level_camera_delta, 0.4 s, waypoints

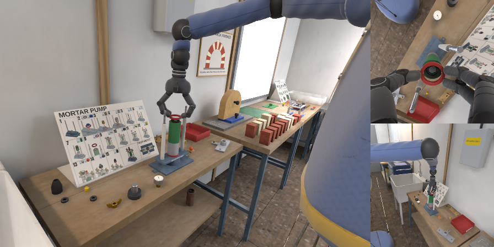R -18 283 907, 0 100 0, -99 0 17, 46, tips 0 -36 160, 15 33 161, -15 34 160. Base. Camera 528, 3 33 94, 100 -9 0

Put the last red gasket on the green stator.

R499501499498501501485t500503499i500497499m500498499
